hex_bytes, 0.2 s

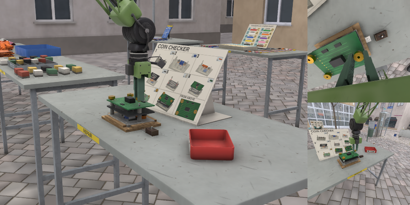R -51 297 1240, 0 100 0, 38 0 -92, 24. Base. Camera 1245, 0 24 97, 100 0 0

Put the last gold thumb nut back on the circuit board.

8037FF863800800800E05800800800
